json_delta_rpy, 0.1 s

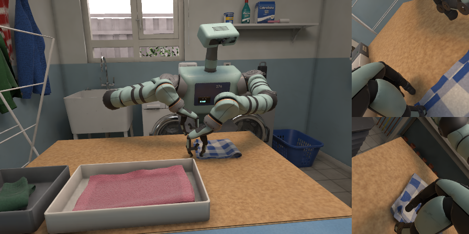R 439 -164 872, 0 0 -100, 7 100 0, 12, tips 13 22 104, 13 57 105, 5 37 62. L 566 -162 836, -1 0 -100, 8 100 0, 13, tips 13 -21 104, 13 -57 105, 6 -37 62. Base. Camera 1272 -292 1161, -96 8 -25, 9 100 -2

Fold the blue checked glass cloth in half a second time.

{"right": {"position": {"x": -1.3, "y": -0.6, "z": 6.2}}, "left": {"position": {"x": 0.3, "y": 0.4, "z": -0.5}, "grip": 0.15}}
